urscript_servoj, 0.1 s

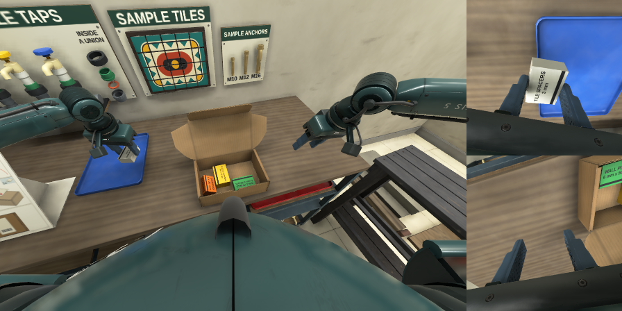R joints 117 61 -123 119 -88 57 -139, 445 -225 963, 26 22 -94, -27 95 14, 55. L joints 81 69 -88 107 74 -80 40, 462 364 912, 18 9 -98, -2 100 9, 45. Torso joints 389. Base. Head 0 50. Camera 106 0 1313, 64 0 -77, 0 -100 0
servoj([2.0378, 1.0674, -2.1456, 2.0759, -1.5423, 0.9963, -2.4311]) # right
rq_move(127) # right
servoj([1.4061, 1.2102, -1.5288, 1.8705, 1.2898, -1.3955, 0.6996]) # left
rq_move(151) # left
set_torso([0.389])
set_base([0.000, 0.000, 0.0000])
set_head([0.0002, 0.8713])

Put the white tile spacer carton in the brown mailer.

servoj([1.3892, 1.1578, -1.5132, 2.0461, 1.2623, -1.4616, 0.9527]) # left
rq_move(161) # left
